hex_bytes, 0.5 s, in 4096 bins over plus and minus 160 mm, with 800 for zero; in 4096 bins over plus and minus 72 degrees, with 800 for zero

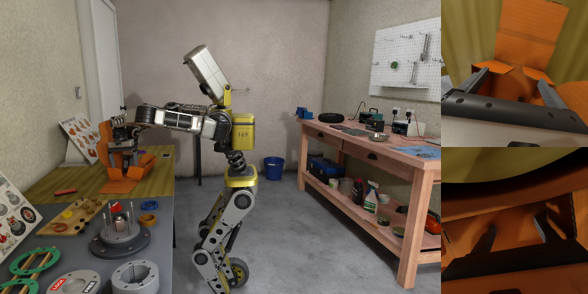R -513 498 1509, -19 98 1, 3 0 100, 80. L -473 425 1344, 7 100 0, -100 7 4, 104. Base. Camera 514, 0 24 97, 100 1 0

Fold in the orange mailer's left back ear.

80080080080080080045680784A86E7DC7FF7FF4B9800800800
